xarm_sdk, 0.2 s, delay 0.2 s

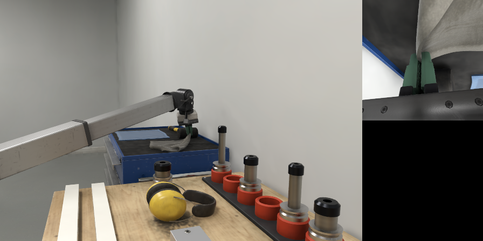R 1140 629 110, 20 17 -97, -96 21 -17, 3. Camera 652 -731 369, 31 94 -14, 95 -31 0
arm.set_servo_cartesian([1140.4, 629.5, 110.0, -170.2, 11.6, -100.0])
arm.set_gripper_position(25)

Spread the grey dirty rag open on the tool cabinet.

arm.set_servo_cartesian([1156.3, 639.4, 85.2, -168.2, 15.6, -102.1])
arm.set_gripper_position(0)
